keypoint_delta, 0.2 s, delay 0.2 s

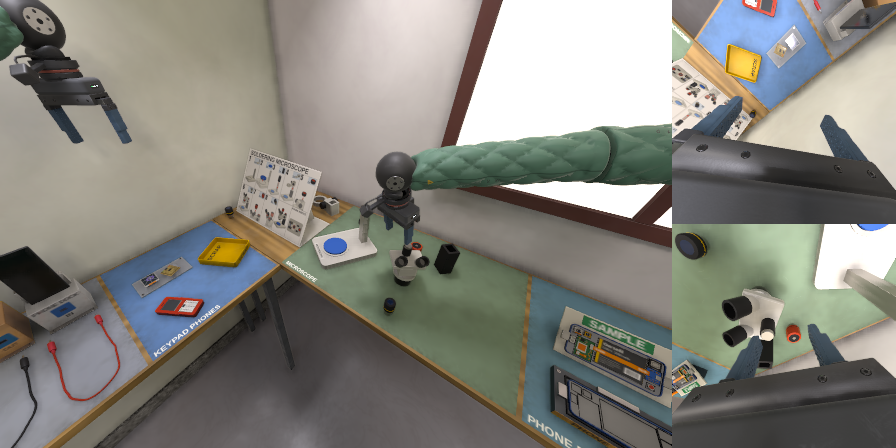R 181 412 500, 23 96 15, -53 -1 85, 65. L -570 164 558, 0 100 0, -100 0 1, 110. Base. Head 0 37. Camera 579, 0 61 80, 100 0 0

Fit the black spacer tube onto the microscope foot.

R592499505513492485545494500 L500500501500501499500501499 B500500500 E501500
